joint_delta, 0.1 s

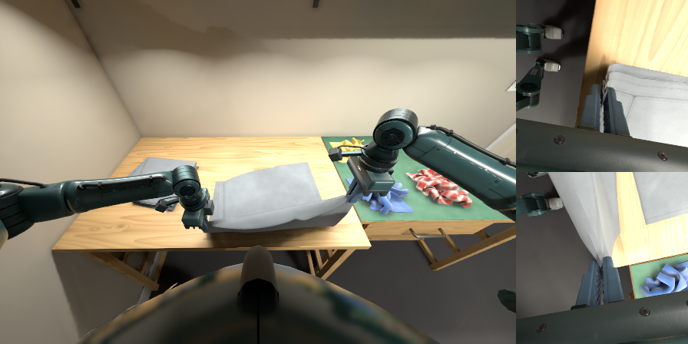R joints 57 57 -54 118 78 -104 -36, 399 -256 1028, 0 0 -100, 100 0 0, 5. L joints 66 46 -92 110 68 -79 -23, 392 176 887, -1 0 -100, 100 0 -1, 6. Torso joints 480. Base. Head 0 45. Camera 111 0 1411, 71 0 -71, 0 -100 0

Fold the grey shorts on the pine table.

R524489486473502500489502 L502499501493503500494501 B500500500 E500500
